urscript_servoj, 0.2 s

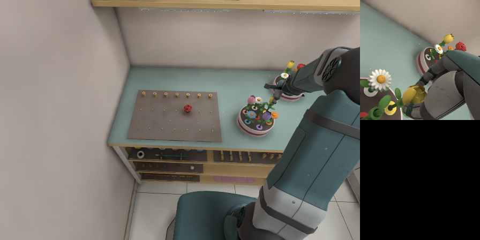R joints 19 30 107 6 0, 619 -180 166, 0 0 -100, 94 -33 0, 18, tips 15 23 124, 15 68 126, 6 43 71. Torso joints 629. Camera 11 183 790, 56 8 -82, 14 -99 0
servoj([0.3366, 0.5280, 1.8588, 0.1080, -0.0023])
rq_move(207)
set_thumb([0.015, 0.023, 0.124])
set_index([0.015, 0.068, 0.126])
set_middle([0.006, 0.043, 0.071])
set_torso([0.629])

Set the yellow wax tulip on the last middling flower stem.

rq_move(209)
set_thumb([0.015, 0.022, 0.124])
